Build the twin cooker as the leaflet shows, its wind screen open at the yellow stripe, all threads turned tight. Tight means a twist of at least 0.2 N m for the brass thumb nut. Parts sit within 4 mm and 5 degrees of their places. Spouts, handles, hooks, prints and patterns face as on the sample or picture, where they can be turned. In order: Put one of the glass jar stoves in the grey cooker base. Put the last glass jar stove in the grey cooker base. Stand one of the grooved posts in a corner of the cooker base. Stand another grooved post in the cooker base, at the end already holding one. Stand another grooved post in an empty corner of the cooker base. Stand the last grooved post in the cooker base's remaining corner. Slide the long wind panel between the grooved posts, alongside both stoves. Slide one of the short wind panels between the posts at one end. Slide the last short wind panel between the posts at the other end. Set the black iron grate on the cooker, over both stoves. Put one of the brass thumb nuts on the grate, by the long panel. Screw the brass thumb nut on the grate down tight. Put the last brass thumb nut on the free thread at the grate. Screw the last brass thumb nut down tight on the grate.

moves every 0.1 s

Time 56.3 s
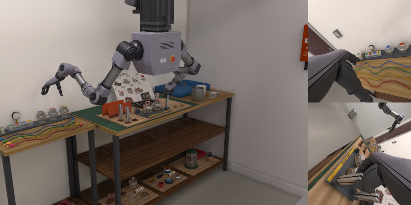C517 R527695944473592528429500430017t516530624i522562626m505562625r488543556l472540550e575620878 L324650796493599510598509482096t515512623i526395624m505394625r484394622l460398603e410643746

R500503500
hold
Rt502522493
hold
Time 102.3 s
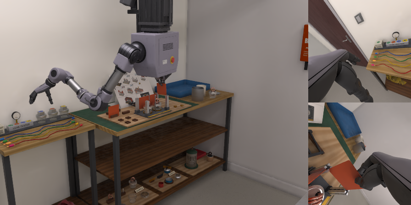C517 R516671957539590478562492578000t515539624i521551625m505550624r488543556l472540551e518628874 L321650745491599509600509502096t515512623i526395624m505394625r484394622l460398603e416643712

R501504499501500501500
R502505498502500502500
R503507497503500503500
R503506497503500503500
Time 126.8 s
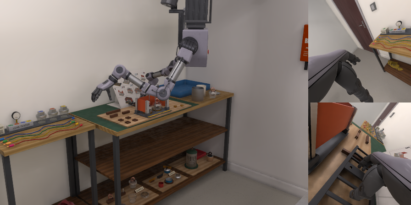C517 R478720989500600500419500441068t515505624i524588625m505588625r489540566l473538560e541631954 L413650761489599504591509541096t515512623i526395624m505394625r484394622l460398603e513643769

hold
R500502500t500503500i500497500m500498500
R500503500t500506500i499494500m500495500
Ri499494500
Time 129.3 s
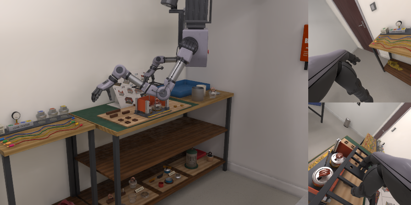C517 R488673961501600501426501432053t514512624i524581626m505581626r488542556l472540551e584615974 L413650761489599505591508541096t515512623i526395624m505394625r484394622l460398603e513643768

R518508449499497501500
R517516451499497501500
R514519459499497500500
R511518468499497500500
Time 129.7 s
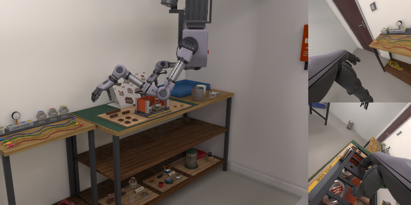C517 R495680941501600500429501430053t514512624i524581626m505581626r488542556l472540550e591626964 L413650761489599504591509541096t515512623i526395624m505394625r484394622l460398603e513643769

R507513479
R505508486
R502502494
hold
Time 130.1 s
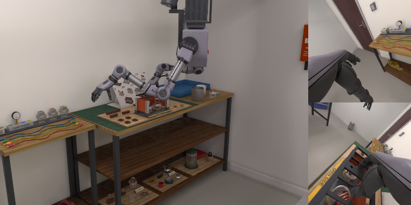C517 R497684936501600500430501429053t514512624i524581626m505581626r488542556l472540550e593634956 L413650761489599504591509541096t515512623i526395624m505394625r484394622l460398603e513643769

R499498501
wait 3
R499498500
hold
hold
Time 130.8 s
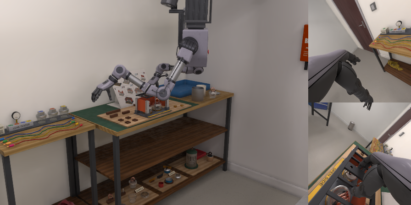C517 R497684937500600500430501429053t514512624i524581626m505581626r488542556l472540550e593634955 L413650761489599504591509541096t515512623i526395624m505394625r484394622l460398603e513643769

R499498500
hold
hold
R500501500500499502500
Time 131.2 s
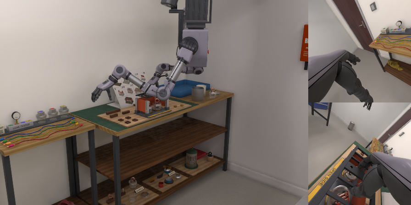C517 R497684936500600500430500429053t514512624i524581626m505581626r488542556l472540550e593634955 L413650761489599504591509541096t515512623i526395624m505394625r484394622l460398603e513643769

R500505500500499504500
R501509500
R500510500499500501500
R499509500
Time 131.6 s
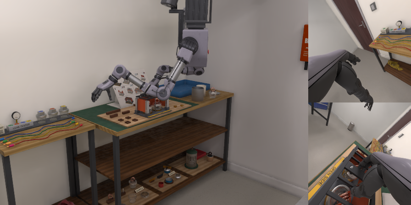C517 R497688936497600500430498428053t514512624i524581626m505581626r488542556l472540550e594635953 L413650761489599504591509541096t515512623i526395624m505394625r484394622l460398603e513643769

R499506500
R500502500
hold
hold
R499500500t502516498i499492499m500492498
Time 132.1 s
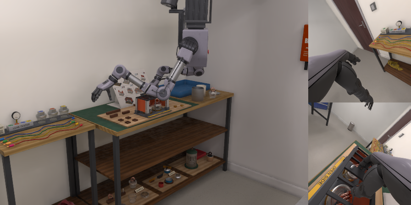C517 R497690936497600500430498428053t514512624i524581626m505581626r488542556l472540550e594637951 L413650761489599504591509541096t515512623i526395624m505394625r484394622l460398603e513643769

Rt501500500i500500501m500499500
R500500500t500499500i500501500m500501500
hold
Rt499500500i500501500m500501500
Ri500501500m500501500
Rt500496500i500505500m500505500
Rt501493500i501507500m500507500r500498505l500499504
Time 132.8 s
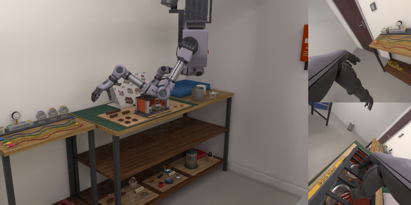C517 R497690936497600500430498428060t514509624i524584626m505584626r488542556l472540550e594637951 L413650761489599504591509541096t515512623i526395624m505394625r484394622l460398603e513643769

Rt501495500i500505500m500505500r500497506
Rt501499500i500501500r500498506l500499504
R500498500t500501500r500500505l500499504
R500494500l500499504
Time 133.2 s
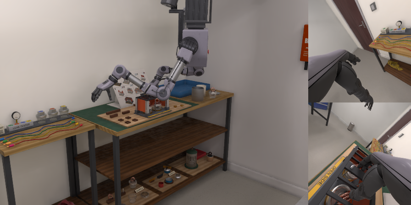C517 R497690936497600499430498428069t515504624i524589626m505589626r489540563l473539556e594637951 L413650761489599504591509541096t515512623i526395624m505394625r484394622l460398603e513643769

R500488500r500500502l500499504
R500481501r500500501
R500480500r500500501
R500485500
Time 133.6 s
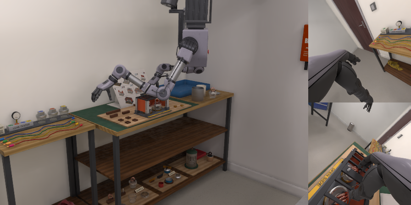C517 R497683937497600500430498428069t515505624i524588626m505589626r489540566l473538560e594632957 L413650762489599505591509541096t515512623i526395624m505394625r484394622l460398603e513643769

R500492499
R500496500i500500499
R500499500
hold
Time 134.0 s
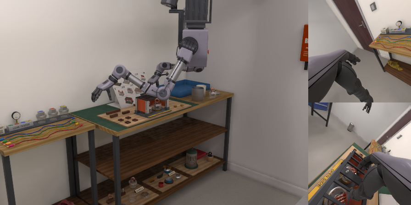C517 R497681936497600500430498428069t515505624i524588625m505589626r489540566l473538560e594630959 L413650761489599504591509541096t515512623i526395624m505394625r484394622l460398603e513643769

hold
R501497503500499500500t500504500i500496500m500497499
R504495508500498500500t500507500i499494500m500493499
R508495518501496500500t500510500i499494500m500490500
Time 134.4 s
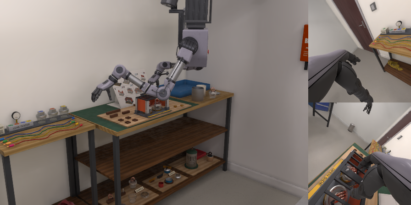C517 R498679939497600500432498427059t515510624i524584625m505584625r489540566l473538560e594626963 L413650761489599504591509541096t515512623i526395624m505394625r484394622l460398603e513643769

R512497527500495500500t500504500i499494500m500495500
R517498535500493499500t500504500i500495500m500496500
R520499541500493499500t500503500i500498500
R517499538500493500500t500499500m500499500
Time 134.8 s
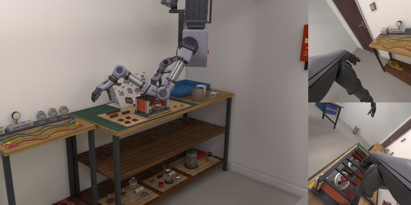C517 R506679953498600500439499420048t515515624i523579625m505579625r489540566l473538560e591596981 L413650761489599505591508541096t515512623i526395624m505394625r484394622l460398603e513643769

R514499533500494500500t500501500i500499500m500499500
R512499528500495499500t500509499i500495500m500496499r500500499l500500499
R514500531500495499500t500501500i500500501m500499500r500500501l500499500e460457503
R517502538500493499500t500499500i500501500r500500501e475477500
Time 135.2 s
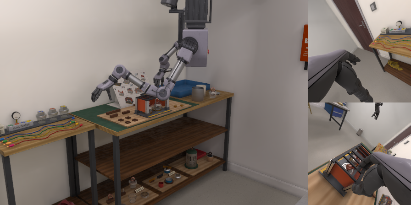C517 R511679967498600500446499416043t515518624i523577626m505577625r489540566l473537559e573568987 L413650761489599504591509541096t515512623i526395624m505394625r484394622l460398603e513643769

R518504541499492500500m500502501r500500501e507507500
R516509532499493500500e539542498
R513515523500494499500r500500499e545557493
R510518519501495499500
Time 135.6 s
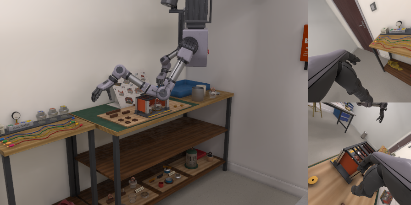C517 R518684980498600499455499411047t515516624i523578625m505578625r489540566l473537560e583580986 L413650761489599505591509541096t515512623i526395624m505394625r484394622l460398603e513643768

R510524522501494499500
R511534525501492499500
R512543523500491499500
R511546523501491499500
